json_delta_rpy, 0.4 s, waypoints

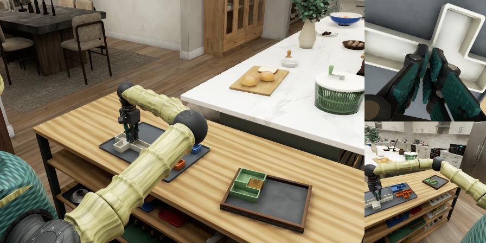R 797 146 55, 0 0 -100, 15 99 0, 6. Camera -224 -735 846, 76 45 -47, 50 -86 -2

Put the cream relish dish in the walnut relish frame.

{"arm": {"position": {"x": 0.0, "y": 0.8, "z": 52.7}, "grip": 0.00}}
